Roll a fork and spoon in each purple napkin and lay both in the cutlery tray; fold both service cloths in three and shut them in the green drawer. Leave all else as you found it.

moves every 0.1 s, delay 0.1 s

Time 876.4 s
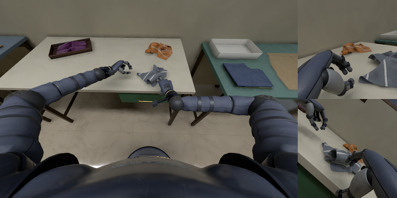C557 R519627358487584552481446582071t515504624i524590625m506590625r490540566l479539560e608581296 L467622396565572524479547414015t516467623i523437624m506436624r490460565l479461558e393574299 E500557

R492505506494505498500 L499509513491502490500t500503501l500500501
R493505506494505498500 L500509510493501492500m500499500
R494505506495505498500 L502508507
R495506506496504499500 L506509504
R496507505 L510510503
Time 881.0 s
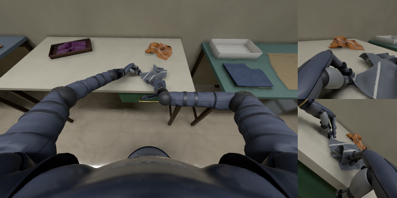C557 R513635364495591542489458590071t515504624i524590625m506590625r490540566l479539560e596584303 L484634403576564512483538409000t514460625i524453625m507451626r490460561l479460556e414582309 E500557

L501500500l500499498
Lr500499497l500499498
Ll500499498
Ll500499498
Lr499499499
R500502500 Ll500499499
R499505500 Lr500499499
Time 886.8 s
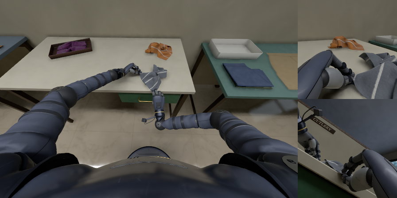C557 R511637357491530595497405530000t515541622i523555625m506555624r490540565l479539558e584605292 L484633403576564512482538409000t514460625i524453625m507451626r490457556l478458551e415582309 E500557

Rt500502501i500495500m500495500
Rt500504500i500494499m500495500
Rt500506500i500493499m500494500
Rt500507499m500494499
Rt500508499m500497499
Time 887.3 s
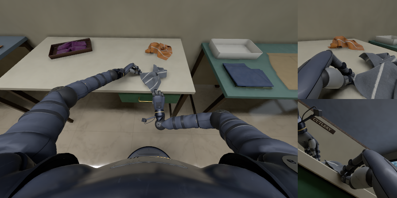C557 R511637357491530595497405530000t515539625i525551626m507552627r490540566l479539560e584605293 L484633403576564512482538409000t514460625i524453625m507451626r490457556l478458551e415582309 E500557

Rt501514495i498494498m499491496r500500499l500500499
Rt503525490i496490496m498486492r500500497l500500497
Rt504533484i494486493m497481489
Rr500500497l501500497
Rt504529486i494487494r500500497
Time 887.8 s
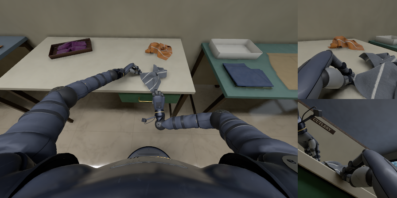C557 R511637357491530595497405530000t515550622i524544623m506549626r490540563l479539557e584605293 L484633403576564512483538409000t514460625i524453625m507451626r490457556l478458551e415582309 E500557

Rt502521489i495492496m498484491r500500497l501501498
Rt502521489r500500497l500500498
Rr500500497l500500498
R501501501498500500500l500500498 L500499500
R502496503494499499500r500501498l500501498 L499495499501499502500
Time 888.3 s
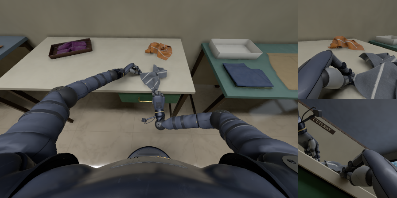C557 R511637357491530595497405530000t516551622i525545624m507549626r491540559l479539553e584605293 L484633403576564512482538409000t514460625i524453625m507451626r490457556l478458551e415582309 E500557

R504491504491498499500 L498490498501497503500
R505488504491498499500r499501498l500501499 L498488496501496503500
R505487504491498499500r499501499l500501499e517484506 L499488494501496503500
R506486503490498499500e517483506 L498488493502496503500
R506486503490498499500i494490495m498486491r500502499l500501499e517483504 L497487494502497503500
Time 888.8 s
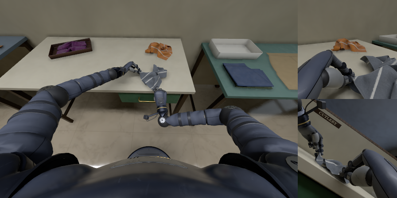C557 R513632358489546588494411545000t516551622i525545624m506548626r490541557l478541551e592599294 L483628401571568518486539409000t514460625i524453625m507451626r490457556l478458551e408579308 E500557

R506485504491498499500 L497487493501497503500
R507485504491497499500 L498487492501497504500
R508485504491496500500 L497487492501499505500
R508484505491495501500t499492502i498505501m500503499r500499501l501499502 L497485492501500505500
R508484505491495501500r500498505l501498504 L497486490501501506500
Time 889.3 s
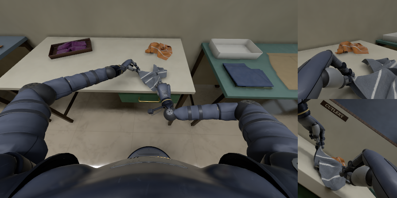C557 R517625360485561578490421560000t516551622i525545624m506548626r490543556l478542551e602589296 L481621397565573523487541410000t514460625i524453625m507451626r490457556l478458551e400573306 E500557

R509484505491495502500t500499500i498501500m500499498r500498506l501498505 L497486489501501506500
R510483505491494502500t500508497i499496499m499493497r500501499l500501500e519474499 L497485488502501506500
R511483505490494501500t499498500i501500501m500497500r500501497l500501498 L496485487502501506500
R511483505490495501500t499495501i501501501m500499500 L495485486501501506500
R511482505491495502500t498494501i501502501m500501500r500500501l500500501 L495484485501501505500t504468485
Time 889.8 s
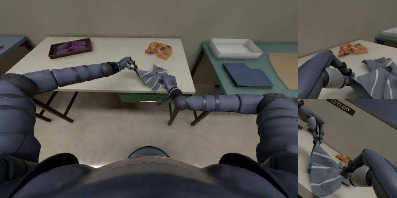C557 R522616362475573563485433572000t515550622i525548625m505550626r490542558l478541553e612576295 L479613391556579525481542411000t514459625i524453625m507451626r490457556l478458551e394561305 E500557

R511481505491495502500t498494501i501503501r500499503l500499503 L495484484501501505500e491471496
R512481506491495501500r500499504l501499504 L496484483501501506500
R513481506491495501500t498496500i501502500e513470494 L495483482501501506500
R513480506491495501500t497496500l501500500 L495483481501501506500
R513480506490495501500i502503501m499501501r500500499l500500499 L494483480501501506500
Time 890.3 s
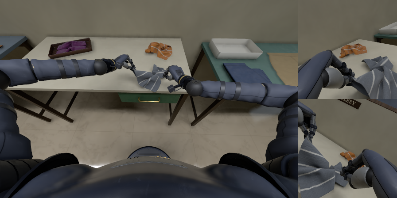C557 R528606364468582547480446581000t515549621i525548625m505550625r490541562l479540556e620562291 L476604381548584526476542412000t514459625i524453625m507451626r490457556l478458551e389546302 E500557

R514480506490495502500 L494483479501501506500
R515479507491495502500 L494483479501501506500
R513481506492495501500 L496485481501501505500
R507489503 L497491489
L499498497500500501500
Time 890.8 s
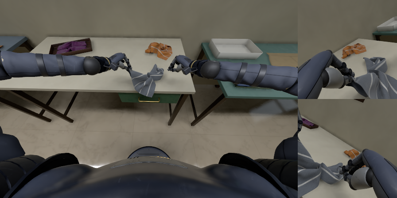C557 R535595367462587530473458587000t515548620i527551626m504549625r490541561l479540555e625545288 L473595371540587528470541414000t514459625i524453625m507451626r490457556l478458551e384533296 E500557

R500501500499500500500
hold
R500500500i499499499
hold
Ri499499500
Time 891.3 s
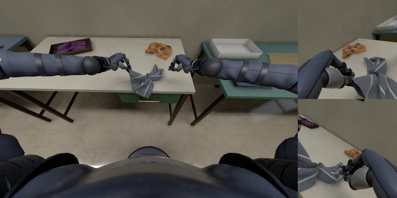C557 R535595367462588529473459587000t515548620i526550625m504549625r490541561l479540555e625544287 L473595370540587528470541414000t514459625i524453625m507451626r490457556l478458551e384532295 E500557

hold
hold
hold
Rt498497500
R498504495502501500500t498495501i500501500m499504502
